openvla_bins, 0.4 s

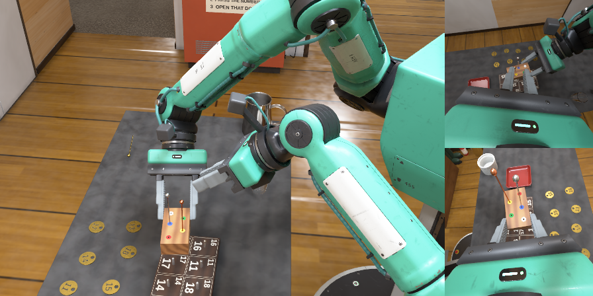R -86 125 939, -1 99 -13, -100 -1 0, 49. L -29 53 821, -74 38 56, 37 -45 81, 20. Camera 830, 1 -79 -61

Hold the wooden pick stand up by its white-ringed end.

128 128 128 128 128 128 92 127 129 129 128 128 128 47
